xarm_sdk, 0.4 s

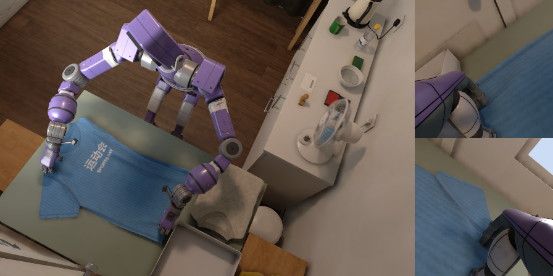R 648 -286 816, 2 0 -100, 100 0 2, 46, tips 15 10 124, 21 70 125, 4 72 126, -13 70 122. L 654 295 816, 1 -1 -100, -100 0 -1, 44, tips 14 -13 125, 21 -71 125, 4 -73 125, -13 -70 122. Base. Camera 916 342 2426, -42 -3 -91, -41 90 16
right.set_servo_cartesian([648.3, -285.9, 816.1, 179.0, 0.1, 90.1])
right.set_gripper_position(405)
right.move_thumb(15.3, 10.2, 124.4)
right.move_index(20.8, 70.4, 125.3)
right.move_middle(3.8, 71.6, 125.6)
right.move_ring(-12.6, 70.0, 121.6)
left.set_servo_cartesian([654.0, 295.0, 815.9, -179.2, -0.4, -90.1])
left.set_gripper_position(391)
left.move_thumb(13.6, -13.0, 124.5)
left.move_index(21.1, -71.4, 125.3)
left.move_middle(4.1, -72.9, 125.4)
left.move_ring(-12.7, -70.0, 121.5)
base.move(0.0, 0.0, 0.0)

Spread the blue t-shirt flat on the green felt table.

right.set_servo_cartesian([648.4, -286.3, 812.1, 178.9, 0.2, 90.1])
right.set_gripper_position(325)
right.move_thumb(15.0, 11.9, 124.4)
right.move_index(20.8, 62.6, 125.4)
right.move_middle(3.8, 62.4, 125.7)
right.move_ring(-12.6, 61.9, 121.6)
left.set_servo_cartesian([654.0, 295.3, 810.8, -179.2, -0.4, -90.1])
left.set_gripper_position(215)
left.move_thumb(14.5, -15.2, 124.6)
left.move_index(21.2, -64.2, 125.4)
left.move_middle(4.1, -65.5, 125.5)
left.move_ring(-12.7, -61.9, 121.5)
base.move(-0.1, 0.0, 0.0)
